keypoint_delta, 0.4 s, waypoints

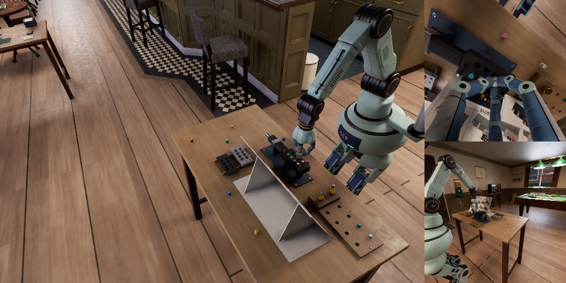R 316 873 850, -1 100 -1, 48 0 -88, 7, tips 0 -12 146, 10 6 146, -10 6 146. Base. Camera 1003, -5 67 74, 100 8 0

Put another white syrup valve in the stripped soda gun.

R500510500503500494496500507t500507496i490495494m510495494
